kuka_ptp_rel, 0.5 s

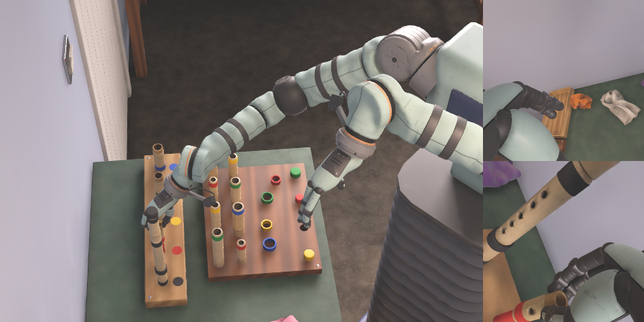R joints 22 47 -11 67 47 -56 32, 528 -523 118, 3 -12 -99, 96 -26 6, 11, tips 13 27 105, 21 50 105, 5 51 106. L joints 122 23 -75 63 119 -107 100, 504 -78 596, 0 0 -100, -100 0 0, 81, tips 13 10 103, 18 -89 104, 3 -90 105. Torso joints 410. Base. Camera 1174 382 1668, -46 -45 -77, -69 73 -1

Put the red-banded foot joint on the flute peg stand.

R: PTP_REL {A1 0.14, A2 -0.88, A3 -0.50, A4 -1.73, A5 -1.04, A6 1.91, A7 -0.77}
R: GRIP(0.0)
L: PTP_REL {A1 -0.03, A2 0.06, A3 0.01, A4 0.06, A5 -0.01, A6 0.02, A7 -0.01}
